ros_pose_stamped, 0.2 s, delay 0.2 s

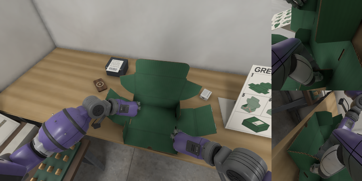R 361 -109 66, 62 2 -79, -3 100 0, 0, tips 15 36 124, 22 48 125, 4 49 124, -12 47 121. L 469 115 42, 68 -1 -74, 0 100 -2, 0, tips 15 -39 124, 18 -52 125, 4 -51 125, -13 -50 121. Base. Camera 143 18 573, 63 16 -76, 24 -97 0
right_pose: {position: {x: 0.3612, y: -0.1086, z: 0.0656}, orientation: {x: -0.015, y: 0.945, z: 0.004, w: 0.326}}
right_gripper: {position: 0.0000}
right_thumb: {thumb_x: 0.0154, thumb_y: 0.0364, thumb_z: 0.1243}
right_index: {index_x: 0.0218, index_y: 0.0483, index_z: 0.1249}
right_middle: {middle_x: 0.0044, middle_y: 0.0490, middle_z: 0.1235}
right_ring: {ring_x: -0.0123, ring_y: 0.0472, ring_z: 0.1214}
left_pose: {position: {x: 0.4692, y: 0.1152, z: 0.0422}, orientation: {x: -0.006, y: 0.932, z: -0.010, w: 0.363}}
left_gripper: {position: 0.0000}
left_thumb: {thumb_x: 0.0153, thumb_y: -0.0395, thumb_z: 0.1240}
left_index: {index_x: 0.0175, index_y: -0.0517, index_z: 0.1253}
left_middle: {middle_x: 0.0044, middle_y: -0.0512, middle_z: 0.1251}
left_ring: {ring_x: -0.0130, ring_y: -0.0504, ring_z: 0.1208}
base: {forward: 0.0000, left: 0.0000, turn_left: 0.000}

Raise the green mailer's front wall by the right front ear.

right_pose: {position: {x: 0.3822, y: -0.1081, z: 0.0697}, orientation: {x: -0.016, y: 0.982, z: 0.002, w: 0.187}}
right_thumb: {thumb_x: 0.0181, thumb_y: 0.0659, thumb_z: 0.1111}
right_index: {index_x: 0.0195, index_y: 0.0352, index_z: 0.1185}
right_middle: {middle_x: 0.0041, middle_y: 0.0453, middle_z: 0.1208}
right_ring: {ring_x: -0.0122, ring_y: 0.0442, ring_z: 0.1203}
left_pose: {position: {x: 0.4696, y: 0.1167, z: 0.0361}, orientation: {x: -0.008, y: 0.933, z: -0.010, w: 0.358}}
left_thumb: {thumb_x: 0.0233, thumb_y: -0.0675, thumb_z: 0.1110}
left_index: {index_x: 0.0193, index_y: -0.0375, index_z: 0.1194}
left_middle: {middle_x: 0.0046, middle_y: -0.0448, middle_z: 0.1224}
left_ring: {ring_x: -0.0120, ring_y: -0.0464, ring_z: 0.1188}
